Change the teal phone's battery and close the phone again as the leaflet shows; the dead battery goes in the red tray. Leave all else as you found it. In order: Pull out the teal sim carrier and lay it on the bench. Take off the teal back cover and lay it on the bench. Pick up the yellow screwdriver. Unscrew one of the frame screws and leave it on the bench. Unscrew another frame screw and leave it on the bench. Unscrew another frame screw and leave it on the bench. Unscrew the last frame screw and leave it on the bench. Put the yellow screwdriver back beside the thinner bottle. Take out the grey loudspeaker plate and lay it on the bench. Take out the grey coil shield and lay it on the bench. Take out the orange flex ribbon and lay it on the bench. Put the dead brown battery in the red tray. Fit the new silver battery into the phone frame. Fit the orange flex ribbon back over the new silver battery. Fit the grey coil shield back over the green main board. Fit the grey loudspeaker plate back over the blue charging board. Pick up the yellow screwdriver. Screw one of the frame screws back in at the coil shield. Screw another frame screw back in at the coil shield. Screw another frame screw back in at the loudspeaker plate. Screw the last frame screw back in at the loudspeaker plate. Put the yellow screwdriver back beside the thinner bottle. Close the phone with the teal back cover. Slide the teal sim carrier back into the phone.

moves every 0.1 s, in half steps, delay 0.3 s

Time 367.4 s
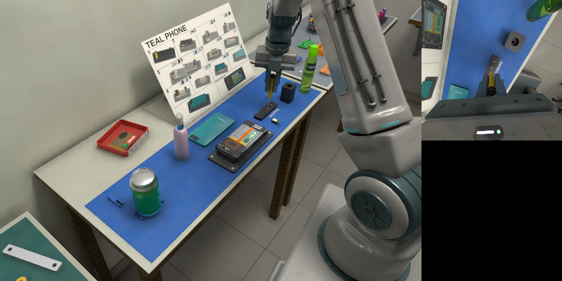C541 R551638461500600500598500480014e546530388

R500498500
R500494500
R500488500
R500486500
R500488500
R500492500
hold
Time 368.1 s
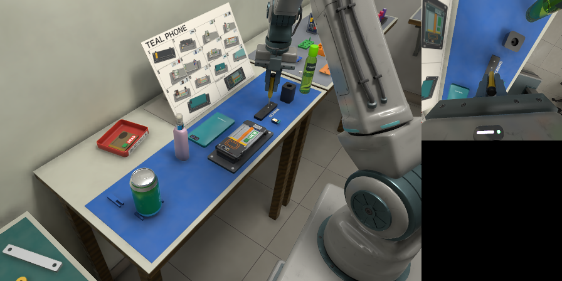C541 R551636461500600500598500480014e546530387

hold
hold
R497496497500490500500
R496492493500476500500
